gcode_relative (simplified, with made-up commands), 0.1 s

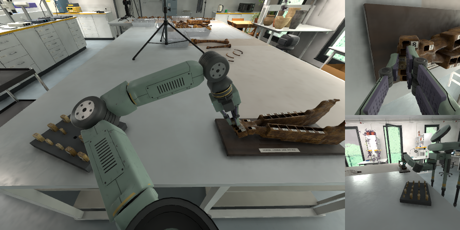R 591 -240 96, 0 -50 -86, 0 -86 50, 11. Base. Head -1 43. Camera 238 0 451, 73 -1 -68, -1 -100 0

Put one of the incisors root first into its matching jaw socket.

G91 G1 X0.0 Y0.0 Z0.0 A0.0 B0.0 C0.0 S26.2
